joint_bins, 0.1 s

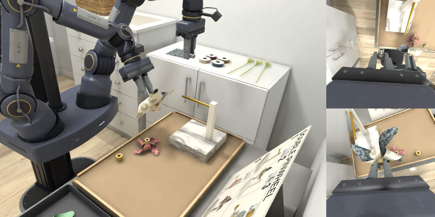R joints -60 31 -5 103 -52 57 102, 420 62 178, 60 -10 -79, -30 -95 -11, 16. L joints -11 23 6 63 -22 99 7, 494 211 295, 0 0 -100, -12 -99 0, 19. Torso joints 379. Base. Camera 863 -612 600, -42 75 -51, 86 51 3

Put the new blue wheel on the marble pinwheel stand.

119 135 125 128 115 129 138 1 128 128 128 128 128 128 128 0 128 128 128 128
